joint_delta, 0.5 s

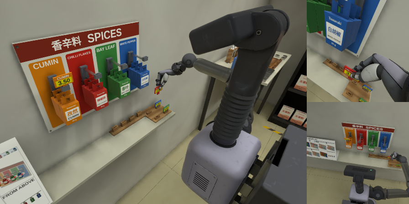R joints 131 85 64 110 -76 -57 32, 484 -250 1042, 0 47 -88, 100 1 1, 0, tips 13 32 105, 18 44 106, 4 46 105, -11 45 102. Torso joints 729. Base. Camera -29 380 1522, 53 -61 -58, -73 -68 4

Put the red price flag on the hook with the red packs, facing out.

R564411646576532378700499t501510497i500498498m500500500r500499499 B500500500
